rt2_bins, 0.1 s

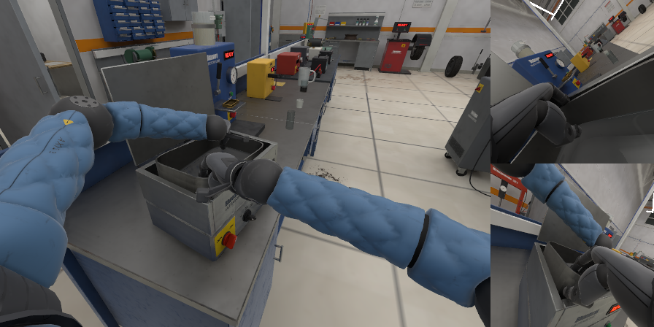R 415 382 228, 2 49 -87, 55 72 42, 12, tips 17 32 123, 25 64 124, 6 57 125, -13 55 121. L 681 558 181, 30 30 -91, -75 -51 -42, 14, tips 16 -27 123, 25 -59 125, 6 -57 125, -13 -54 121. Head 36 32. Camera 118 59 564, 69 49 -54, 58 -81 0

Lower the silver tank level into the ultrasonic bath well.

0 128 128 128 128 128 128 255 128 128 128 128 128 128 128 128 128 128 128 128 128 128 127 128 128 128 255 128 128 128 128 128 128 128 128 128 128 128 128 128 128
